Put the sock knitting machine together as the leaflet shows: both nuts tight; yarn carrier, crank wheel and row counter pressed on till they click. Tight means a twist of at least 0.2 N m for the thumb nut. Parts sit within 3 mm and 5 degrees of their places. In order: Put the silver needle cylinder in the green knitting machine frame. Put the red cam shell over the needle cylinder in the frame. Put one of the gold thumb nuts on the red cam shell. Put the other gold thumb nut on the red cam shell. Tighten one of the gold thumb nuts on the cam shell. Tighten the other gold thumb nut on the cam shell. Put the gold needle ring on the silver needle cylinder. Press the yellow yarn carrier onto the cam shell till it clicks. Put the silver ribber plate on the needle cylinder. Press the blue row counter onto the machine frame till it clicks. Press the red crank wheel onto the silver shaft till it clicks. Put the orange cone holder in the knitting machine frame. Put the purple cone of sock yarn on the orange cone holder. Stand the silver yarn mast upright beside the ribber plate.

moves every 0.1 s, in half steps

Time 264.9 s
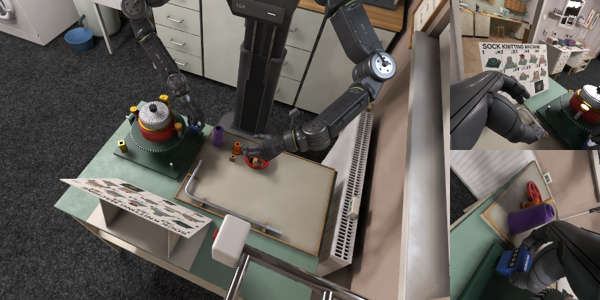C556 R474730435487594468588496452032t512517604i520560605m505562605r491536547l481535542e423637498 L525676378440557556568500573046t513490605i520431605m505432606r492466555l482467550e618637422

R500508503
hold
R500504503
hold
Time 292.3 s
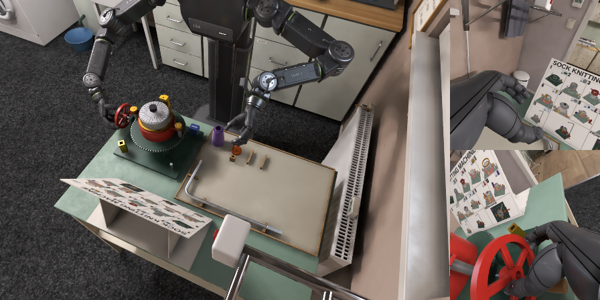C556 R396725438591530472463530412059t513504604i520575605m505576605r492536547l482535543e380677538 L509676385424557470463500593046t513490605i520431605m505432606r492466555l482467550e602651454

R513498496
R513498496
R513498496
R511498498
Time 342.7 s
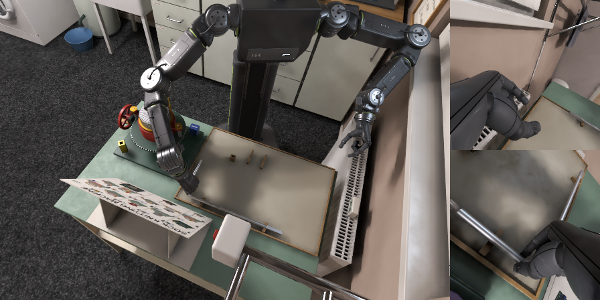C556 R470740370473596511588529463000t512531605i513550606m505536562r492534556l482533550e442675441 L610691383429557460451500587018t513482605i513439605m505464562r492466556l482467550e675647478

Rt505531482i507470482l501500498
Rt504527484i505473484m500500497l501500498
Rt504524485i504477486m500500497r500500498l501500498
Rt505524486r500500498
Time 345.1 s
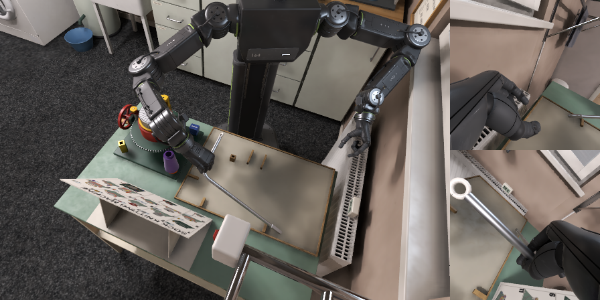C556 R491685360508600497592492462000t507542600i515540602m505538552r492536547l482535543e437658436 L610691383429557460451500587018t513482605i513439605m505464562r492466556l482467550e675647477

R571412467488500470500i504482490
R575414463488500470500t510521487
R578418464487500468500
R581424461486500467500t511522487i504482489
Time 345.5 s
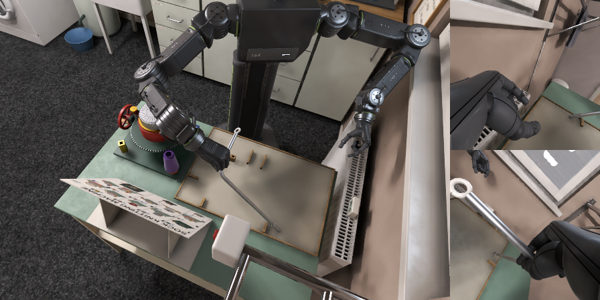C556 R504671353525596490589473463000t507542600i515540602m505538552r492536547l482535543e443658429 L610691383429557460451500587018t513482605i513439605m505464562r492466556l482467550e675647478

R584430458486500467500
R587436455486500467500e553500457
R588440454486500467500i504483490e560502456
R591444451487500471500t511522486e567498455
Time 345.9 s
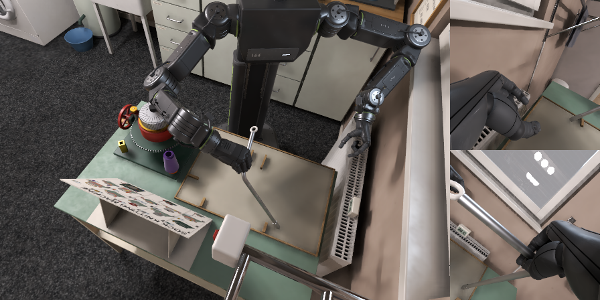C556 R518661346541590484583456466000t508542600i515540602m505538552r492536547l482535543e452659422 L610691383429557460451500587018t513482605i513439605m505464562r492466556l482467550e675647478

R593450450490502474500
R594456446491502481500
R596458444493502487500
R591448448t512522486
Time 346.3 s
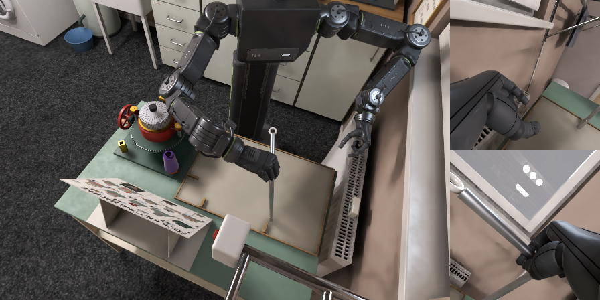C556 R535653336552583480577445468000t507543600i515540602m505538552r492536547l482535543e466657413 L610691383429557460451500587018t513482605i513439605m505464562r492466556l482467550e675647478

R581434455496502496500
R558412471i504484491
R537396487497500497500i503484491
R539394510499496499500
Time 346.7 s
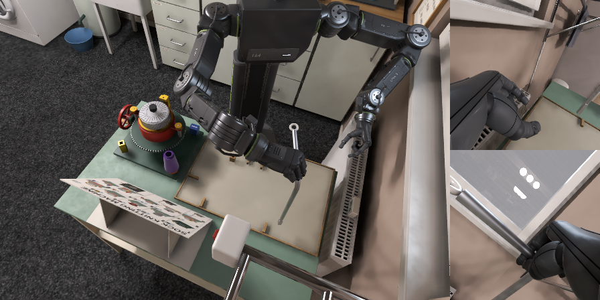C556 R547637330553582479576443469000t508543600i515539602m505538552r492536547l482535543e479646407 L610691383429557460451500587018t513482605i513439605m505464562r492466556l482467550e675647478

R555406528500492500500
R578426540499488501500t512523486
R590442548499484501500e550458495
R596452551499484499500
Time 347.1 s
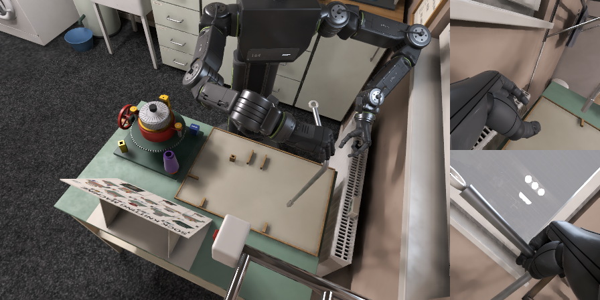C556 R561625336554582483578443475000t508544600i516539602m505538553r492536547l482535543e487638405 L610691383429557460451500587018t513482605i513439605m505464562r492466556l482467550e675647478

R593458550499484499500i503484491
R587462547500484500500t512522485
R582464544500486500500
R573466541500488500500t513523485
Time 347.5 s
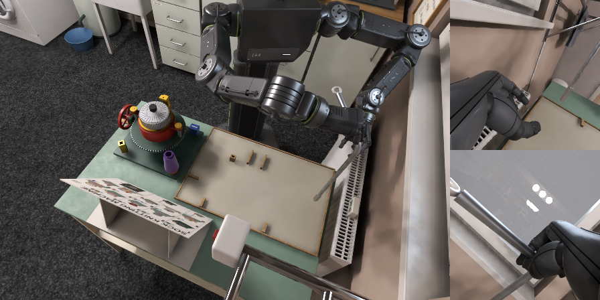C556 R575619343555582487580443482000t508544600i515539602m505538552r492536547l482535543e496632405 L610691383429557460451500587018t513482605i513439605m505464562r492466556l482467550e675647478

R565468538499490499500i503484491
R555472533500490497500
R548476529500490497500
R540480523500492500500
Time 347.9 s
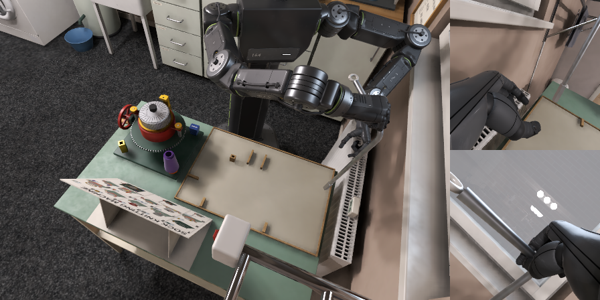C556 R587614349557582491581442487000t508544600i515540602m505538552r492536547l482535543e504629406 L610691383429557460451500587018t513482605i513439605m505464562r492466556l482467550e675647478

R532484520500494500500t513523484
R519488515
R507492510i503485491
hold
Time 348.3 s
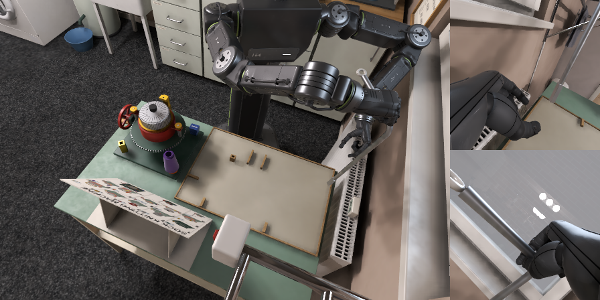C556 R590613350557582492581443489000t508544599i515539602m505538552r492536547l482535543e508626407 L610691383429557460451500587018t513482605i513439605m505464562r492466556l482467550e675647478

Rt514523484i503485492
hold
hold
hold
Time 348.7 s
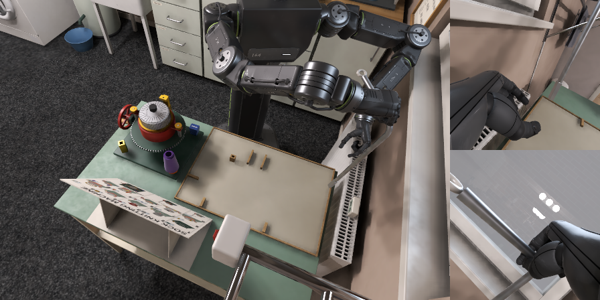C556 R590613350557582492581443489000t508544599i515540603m505538552r492536547l482535543e508626407 L610691383429557460451500587018t513482605i513439605m505464562r492466556l482467550e675647478

R494498505
Ri503485492
hold
Rt514524483
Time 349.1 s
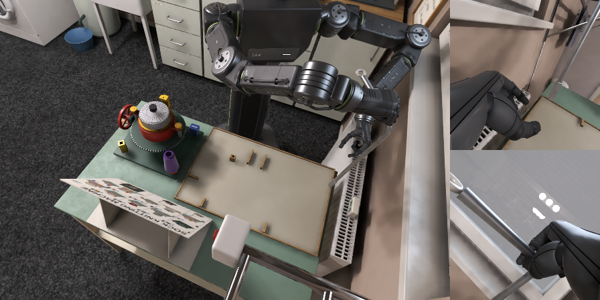C556 R590613351557582492581443489000t508544599i515540603m505538552r492536547l482535543e508626406 L610691383429557460451500587018t513482605i513439605m505464562r492466556l482467550e675647478

R496498504
hold
Rt515524483
B500499498
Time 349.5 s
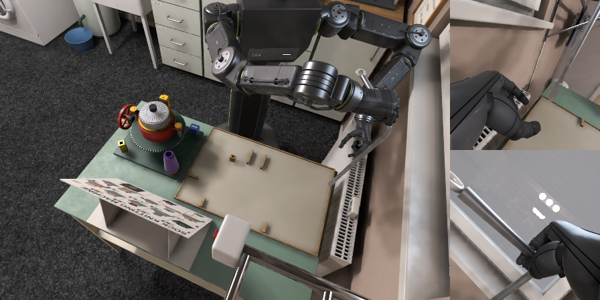C556 R590613351557582492581443489000t508544599i515540603m505538552r492536547l482535543e507627406 L610691383429557460451500587018t513482605i513439605m505464562r492466556l482467550e675647478

B500497492
B500494482
B500490471
B500487462
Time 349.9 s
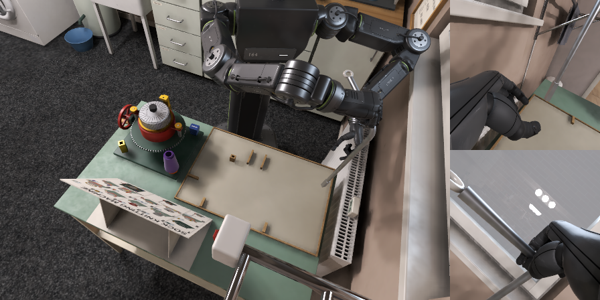C556 R578613348556582489580443484000t508544599i515540603m505538552r492536547l482535543e500627408 L600692379426557464457500590018t513482605i513439605m505464562r492466556l482467550e672647471

B500484453
B500481445
B499478438
B499476432
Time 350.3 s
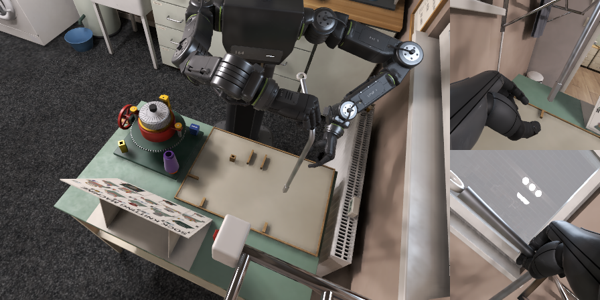C556 R543613344554582480577443471000t508544599i515540603m505538552r492536547l482535543e479627416 L570692371421557477472500596018t513482605i513439605m505464562r492466556l482467550e657647452

B499474426
B499473421
B499472418
B499471416
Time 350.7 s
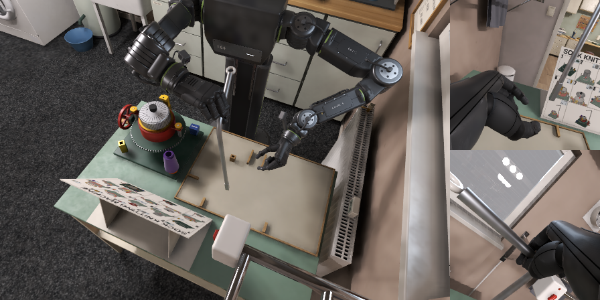C556 R501613348549582469569443456000t508544599i515540603m505538552r492536547l482535543e450627433 L533692369418557493492500600018t513482605i513439605m505464562r492466556l482467550e632647428

B499471415
B498471416
B498472418
B499472421
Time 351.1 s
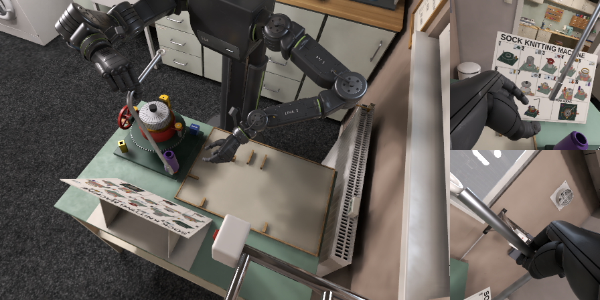C556 R448613366539582457555442439000t508544599i515540603m505538552r492536547l482535543e423627459 L484691378420557515519500598018t513482605i513439605m505464562r492466556l482467550e599647410

B499474425
B499476430
B499478436
B500480443
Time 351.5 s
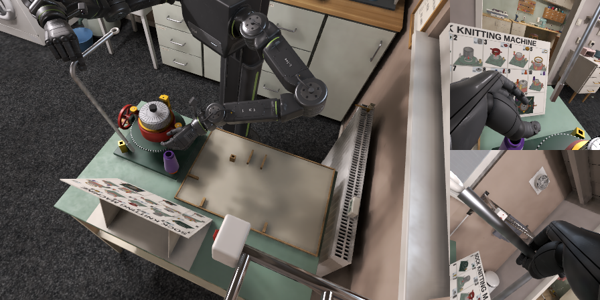C556 R413613389529582451542442430000t508544599i515540603m505538552r492536547l482535543e407627485 L451691393424557531538500592018t513482605i513439605m505464562r492466556l482467550e569647401

B500483451
B500486460
B500490470
B500493479
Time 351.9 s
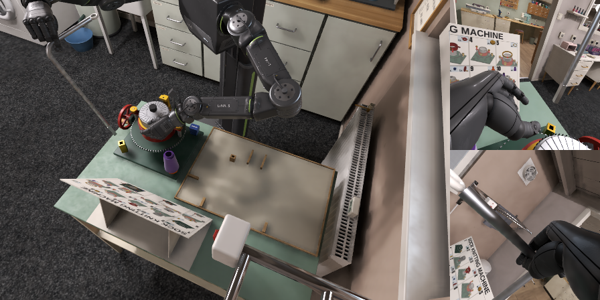C556 R395613404524582448534442426000t508544599i515540603m505538552r492536547l482535543e399627502 L434691404428558539548500588018t513482605i513439605m505464562r492466556l482467550e550647399

B500496489
hold
hold
hold
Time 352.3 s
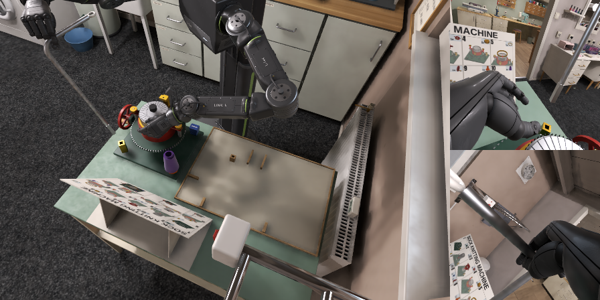C556 R394613405523582447533443425000t508544599i515540603m505538552r492536547l482535543e398627505 L432691405428557540549500587018t513482605i513439605m505464562r492466556l482467550e547647399

hold
hold
hold
hold
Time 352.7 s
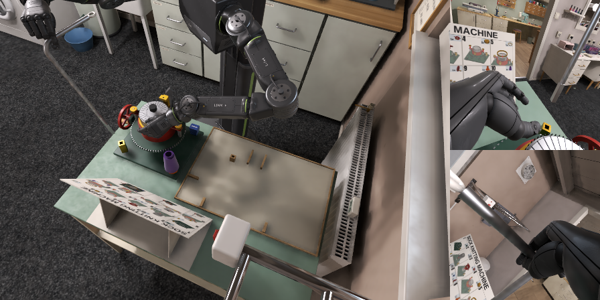C556 R394613405523582447533443425000t508544599i515540603m505538552r492536547l482535543e398627505 L432691405428557540549500587018t513482605i513439605m505464562r492466556l482467550e547647399

hold
R505500506500502500500 L480504494500510500500t500503500i500497501
R507504507501506501500 L460508486501522501500
R508508509500510503500 L440514476503534503500
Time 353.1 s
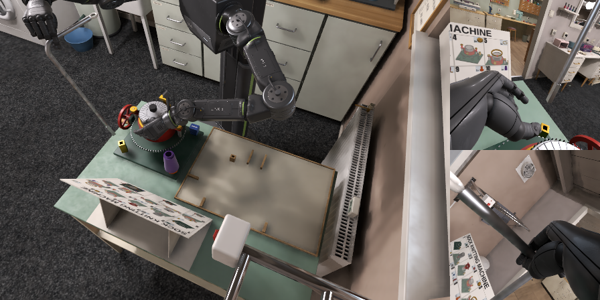C556 R395613405522582447532443425000t508544599i515540603m505538552r492536547l482535543e398627505 L430692404431557544553500585021t513484605i513437606m505464562r492466556l482467550e544648398

R511510509500512503500 L432518473504540504500
R514510512500512503500 L429516473504542504500
R517510512501512501500 L433512469501538504500e364410473
R515512513503514503500 L439506466498534504500e362416486
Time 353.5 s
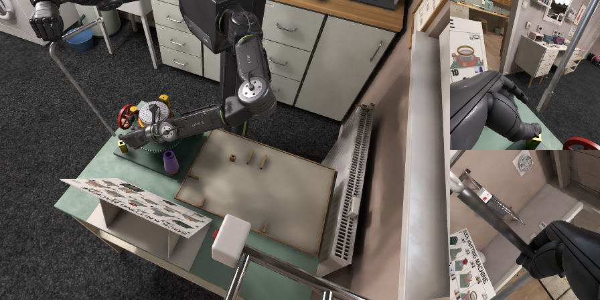C556 R396616406516583446527444422000t508544599i515540603m505538552r492536547l482535543e394631509 L416696399443553563574500567022t513485605i513436606m505464562r492466556l482467550e527640393

R517512512503514503500 L444510475499534501500e374448499
R517512512501514504500 L448508496500530500500e395484504
R518512511501514504500 L450508516501522499500e422506507
R517512512501514504500 L464504523
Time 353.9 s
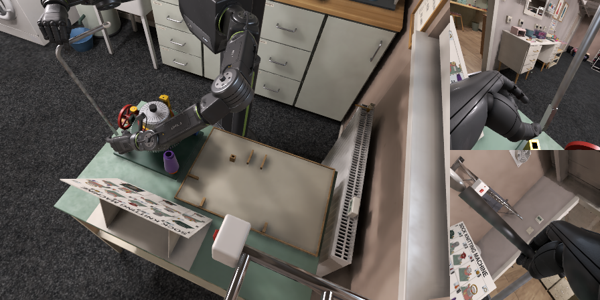C556 R399618407509584446521445419000t508544599i515540603m505538552r492536547l482535543e392633512 L407697398454553572584500554022t513485605i513436606m505464562r492466556l482467550e509634393

R518514511501514504500
R517512512501514501500
R518514511501514501500
R515514511503514503500
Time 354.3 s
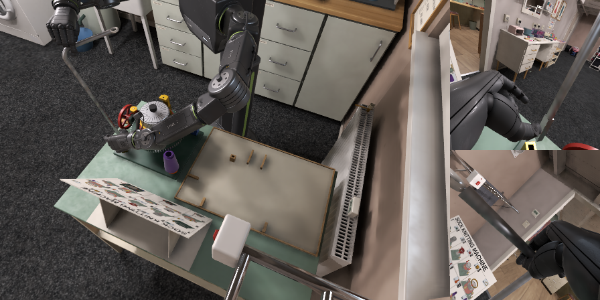C556 R401621409503584446515446417000t508544599i515540603m505538552r492536547l482535543e390634515 L406698399455553572585500553022t513485605i513436606m505464562r492466556l482467550e506635394

R515514511501514504500
R515512511501514504500
R518512511501516504500 L500498503
R518514511501516504500
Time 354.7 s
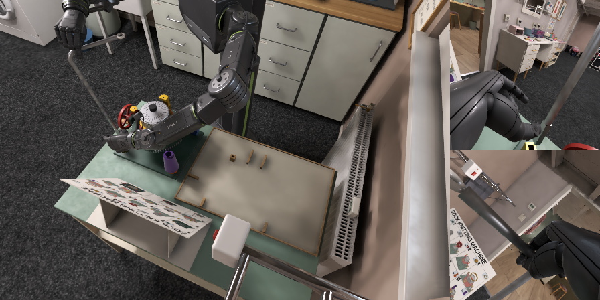C556 R404624410496585447508447415000t508544599i515540603m505538552r492536547l482535543e389635517 L406698399455553572584500553022t513485605i513436606m505464562r492466556l482467550e506635394

R518512511501514504500
R515514511503514503500e498498504
R515512511503514503500e500496500
R514510509501514504500e500494500
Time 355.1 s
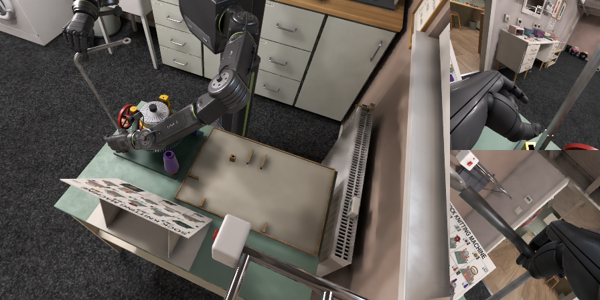C556 R406627411490585449502449414000t508544599i515540603m505538552r492536547l482535543e389635518 L406698399455553572584500553022t513485605i513436606m505464562r492466556l482467550e506635394

R514508509500512503500
R511506509500510503500
R508506509501508501500
R505504506
